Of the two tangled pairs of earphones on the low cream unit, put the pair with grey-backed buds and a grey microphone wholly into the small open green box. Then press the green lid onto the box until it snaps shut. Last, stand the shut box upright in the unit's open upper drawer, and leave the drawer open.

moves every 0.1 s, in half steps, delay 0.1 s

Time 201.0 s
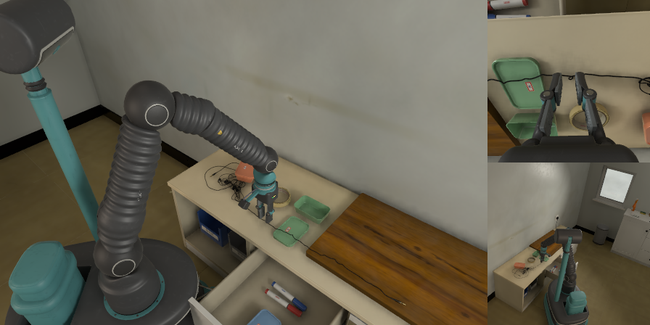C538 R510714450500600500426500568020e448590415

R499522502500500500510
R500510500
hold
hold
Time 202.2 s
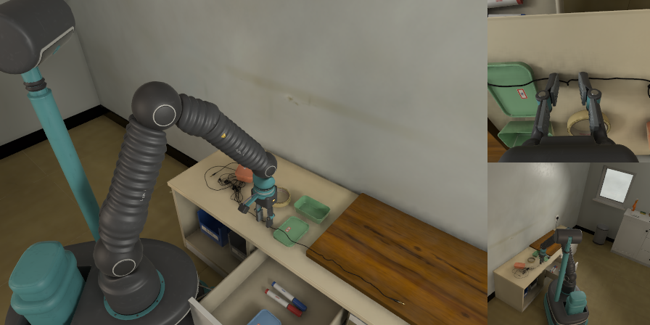C538 R510718451500600500426500568030e451591417

hold
hold
hold
R500502500
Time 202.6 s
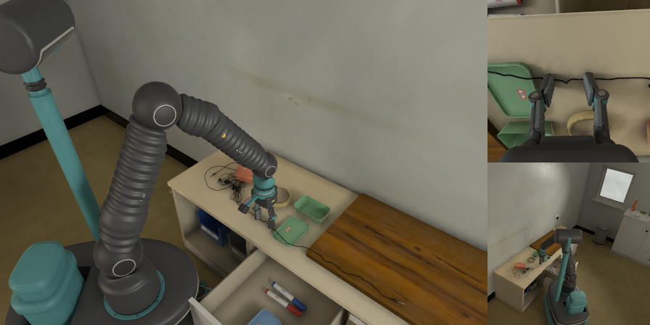C538 R510718451500600500426500568045e451591417

hold
hold
R500492500
R500476500
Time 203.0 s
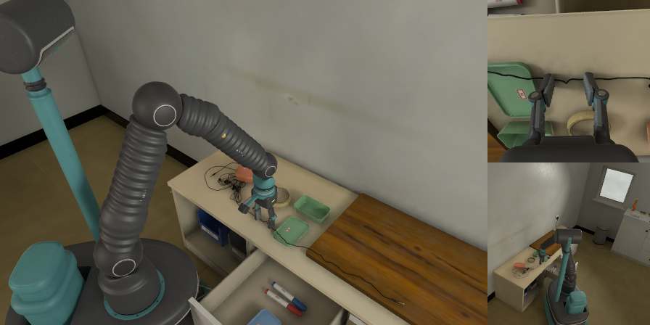C538 R510719451500600500426500568045e451591417

R500462500
R500458500
R500468500
hold
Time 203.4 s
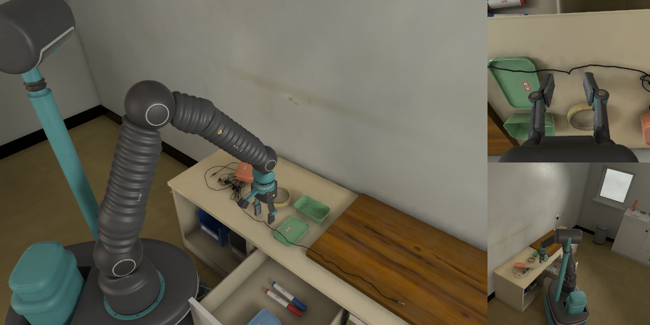C538 R510712451500600500426500568045e447589415

hold
hold
hold
hold
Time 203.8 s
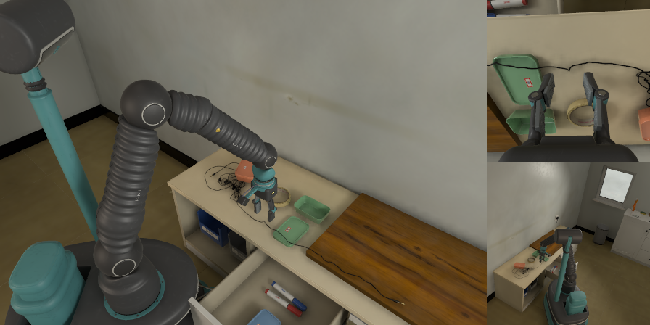C538 R510710451500600500426500568045e446589414

hold
hold
hold
hold
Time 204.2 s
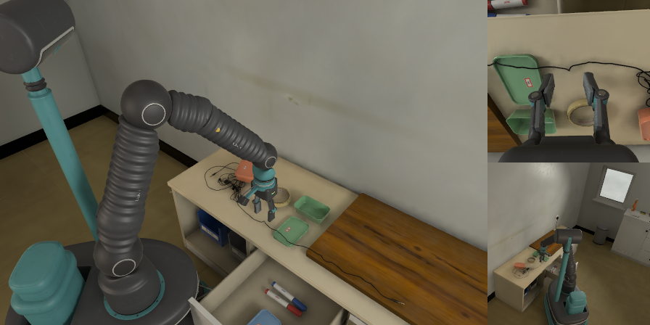C538 R510710451500600500426500568045e446589414

hold
hold
hold
hold
